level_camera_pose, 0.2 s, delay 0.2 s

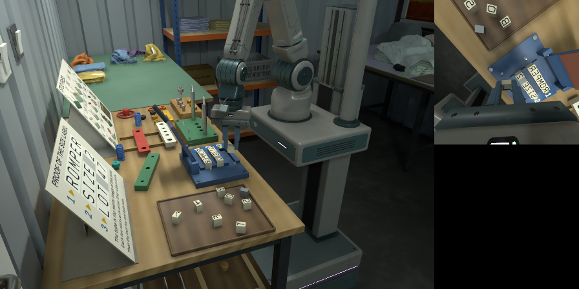R 36 469 912, 0 100 0, -98 0 19, 21. Base. Camera 569, -1 46 89, 100 1 0
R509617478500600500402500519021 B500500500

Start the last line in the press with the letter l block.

R503624500500600500405500469000
